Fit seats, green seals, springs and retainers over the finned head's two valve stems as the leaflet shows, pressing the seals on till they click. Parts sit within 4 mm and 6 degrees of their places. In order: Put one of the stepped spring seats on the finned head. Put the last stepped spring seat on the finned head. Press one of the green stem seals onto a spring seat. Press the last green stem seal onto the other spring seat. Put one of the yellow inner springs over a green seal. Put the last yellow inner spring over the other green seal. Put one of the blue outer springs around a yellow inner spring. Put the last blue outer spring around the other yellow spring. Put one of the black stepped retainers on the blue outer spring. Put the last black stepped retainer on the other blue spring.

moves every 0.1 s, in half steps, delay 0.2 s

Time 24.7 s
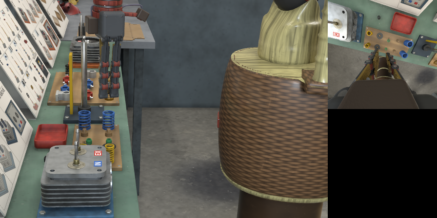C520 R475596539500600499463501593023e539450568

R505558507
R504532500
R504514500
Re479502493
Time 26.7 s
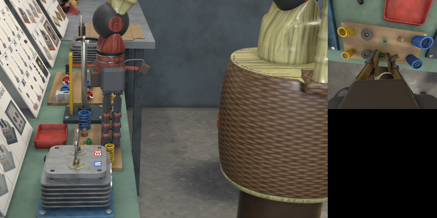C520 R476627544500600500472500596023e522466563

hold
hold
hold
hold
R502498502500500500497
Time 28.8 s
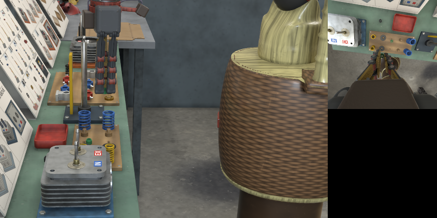C520 R474590528500600500472500596011e540449564

R489496390
R490498388
R490498388
R489500390
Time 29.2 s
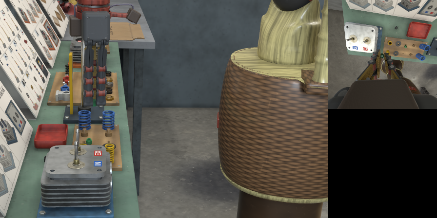C520 R471590508501600501472499596011e537455553

R489500396
R492508418
R497514445
R499514476
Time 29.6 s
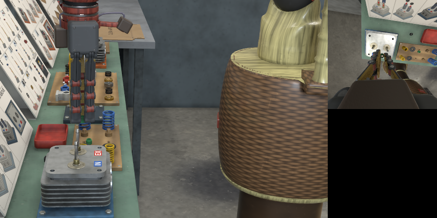C520 R468590482501600501472499596011e533463540

R501508494
R501504504
R503502504498500502500
R502500502
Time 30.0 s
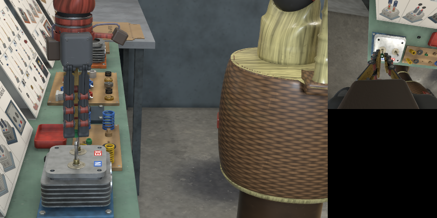C520 R467593475501600501472499596011e531467536

R502500500
hold
hold
hold
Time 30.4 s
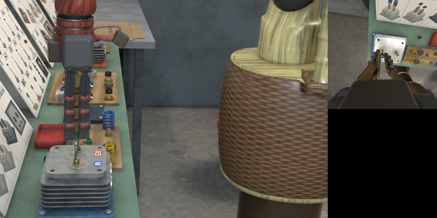C520 R467594475500600500472500596011e531467536

R504498502
R504500502
R502504502
R502506502
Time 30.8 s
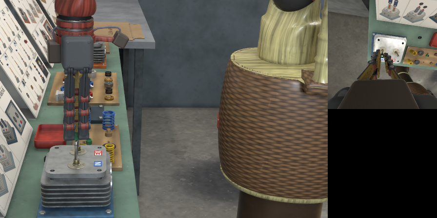C520 R467594475500600500472500596011e531467535

R502506502
R502506500
R502504500
R504504502
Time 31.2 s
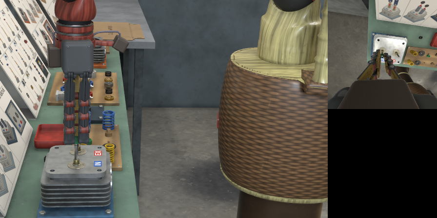C520 R467596475500600500472500596011e530468535

R504502502
R502502502
hold
R502500500
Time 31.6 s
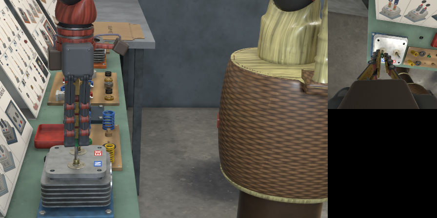C520 R467597475500600500472500596011e530469535

hold
R502498500500500500496
R502498500500500500509
R502498502500500500490
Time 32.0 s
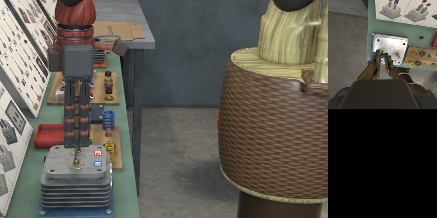C520 R467598475500600500472500596012e530469534

R502504502500500502494
R502512502
R502520500
R502524500
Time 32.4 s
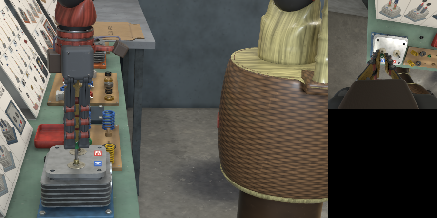C520 R467599475500600500472500596012e530469534

R502524500
R502524500
R502520502498500500500
R502518500
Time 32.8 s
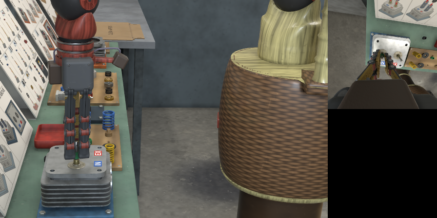C520 R467604475500600500472500596012e528472533

R502516502
R504522500
R504524500
R502528500
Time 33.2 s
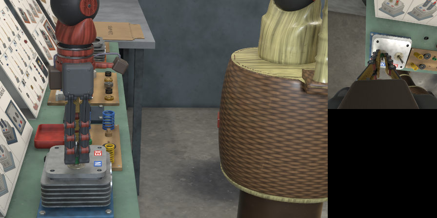C520 R467606475500600500472500596012e527474532

R502526500
hold
hold
hold
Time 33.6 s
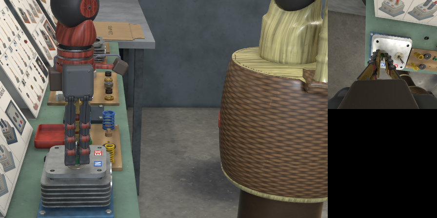C520 R467607475500600500472500596012e527475531

R502512500
R502502500
R502496500
R502492500
R502490500
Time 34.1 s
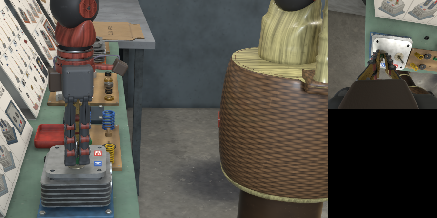C520 R467607475501600500472500596012e527475531

R502488500
hold
hold
R502488500500500502511
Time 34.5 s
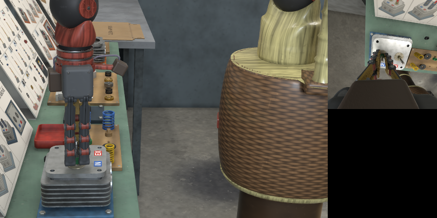C520 R467607475501600500472500596012e527474532

hold
hold
hold
hold
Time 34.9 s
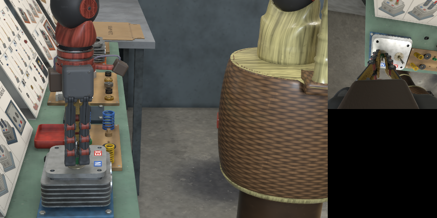C520 R467607475500600501472500596012e528473532

hold
hold
hold
hold
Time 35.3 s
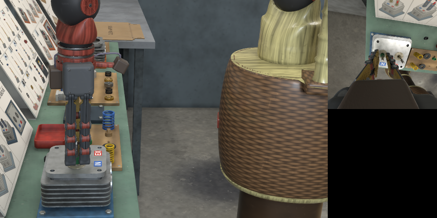C520 R467606475500600500472500596023e528473532

R504478502
R504458502
R501428506
R502414518
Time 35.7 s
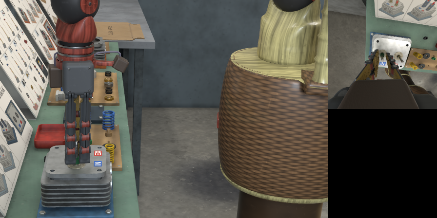C520 R467604475500600500472500596023e528473533

R498428552
R495462588
R495488610
R494494612
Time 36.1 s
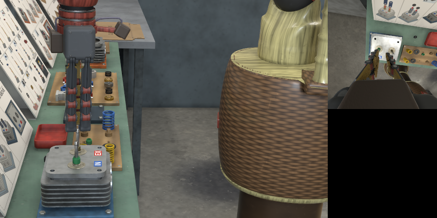C520 R467591479499600500472500596023e532464539

R497496610
R497496608
R497496610
R497496610
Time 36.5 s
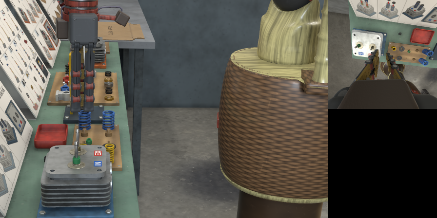C520 R466590504500600499472501596023e534457551

R497500610
R497508608
R496526598
R498548584
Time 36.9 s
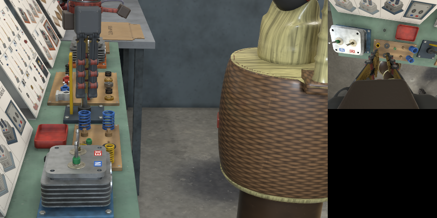C520 R465590524500600499472501596023e535453562

R501570559
R502580536
R502576516
R501562506
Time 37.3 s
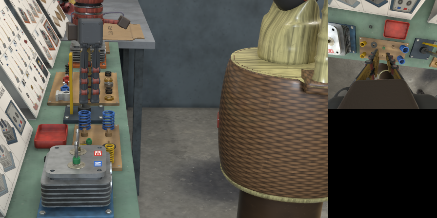C520 R464602541500600499472501596023e531455568

R504536502
R504516502
hold
R502500502
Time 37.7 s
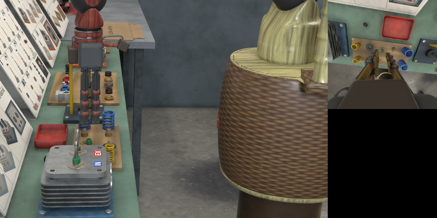C520 R464613543500600500472500596023e524462566

R502498500
hold
hold
hold
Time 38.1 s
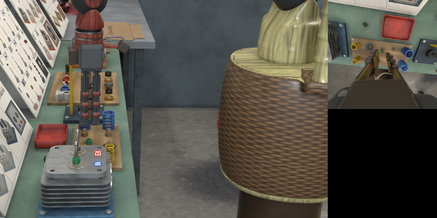C520 R464614543500600500472500596023e524462566

R504514500
R504532500
R504550500
R502552500
R502542500
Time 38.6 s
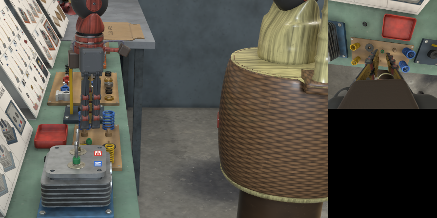C520 R464617542500600500472500596023e522464565

R502526502
hold
R504500502
hold
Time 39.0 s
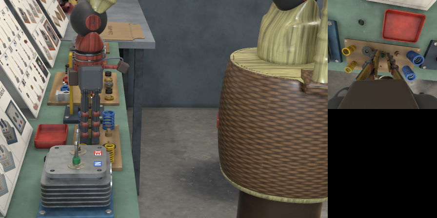C520 R464626542500600500472500596023e518470563

R504498502500500500488
R502498502
hold
hold
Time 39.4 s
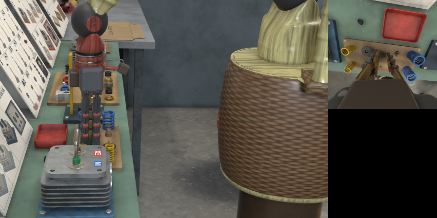C520 R464627542500600500472500596023e517470563

hold
hold
hold
hold
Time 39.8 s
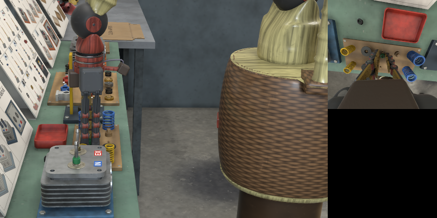C520 R464627542500600500472500596019e517470563

hold
hold
R502482500
R502464500
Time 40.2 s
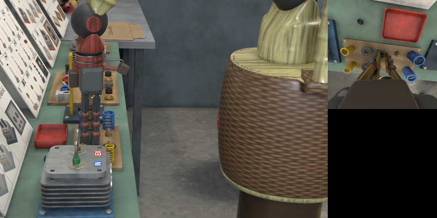C520 R464627542500600500472500596012e517470563

R502438502
R504420502
R500400500
R500394496
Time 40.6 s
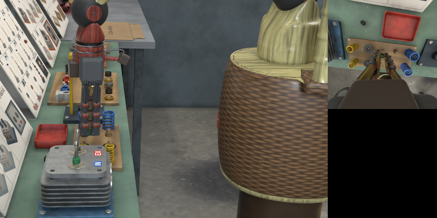C520 R464619542500600500472500596011e520466564

R500396480
R501404460
R502426432
R505452410
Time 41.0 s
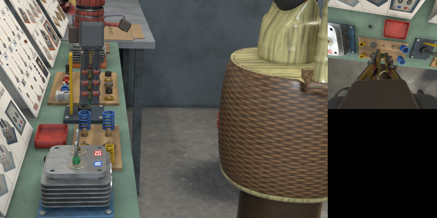C520 R464598540499600500472500596011e531455567

R505476398
R505490394
R507496394
R507498394
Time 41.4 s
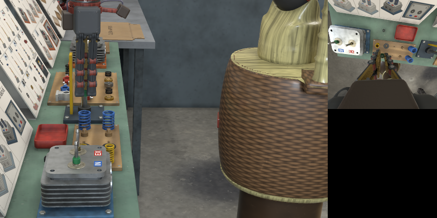C520 R464590521500600501472499596011e535453561

R507498396
R506502402
R505508424
R504514450
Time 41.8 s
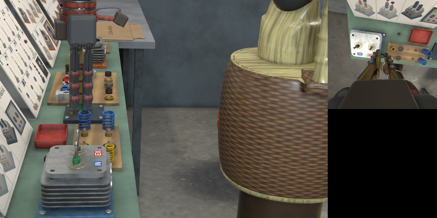C520 R465590499500600501472499596011e533458550

R505514478
R503508494
R504504502
R501502504498500500500
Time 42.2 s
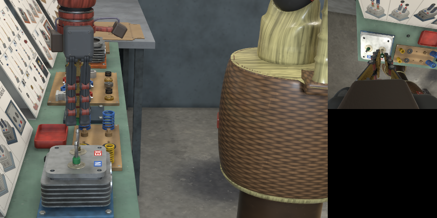C520 R465593490500600501472499596011e531463543

R502500502
hold
R502498500
Re491500491
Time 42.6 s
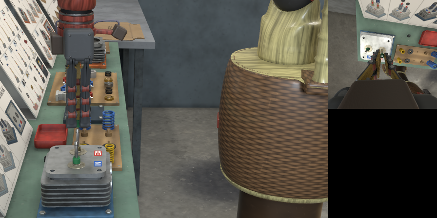C520 R465594490500600500472500596011e531463543

hold
hold
hold
R504498502
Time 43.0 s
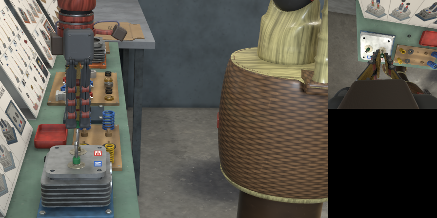C520 R465594490500600500472500596011e531463543

R504500502
R502504502
R502506502
R502508502
R502506502
R504506502
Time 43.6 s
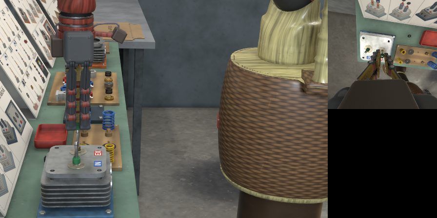C520 R465596490500600500472500596011e530463543

R502504502
R502502500
R502500500
hold
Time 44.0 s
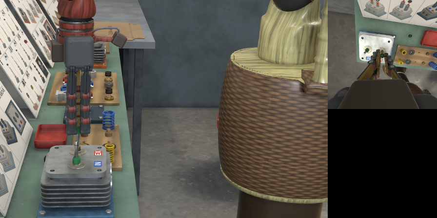C520 R466598490500600500472500596012e530464542

hold
hold
R502502502500500500494
R502510502
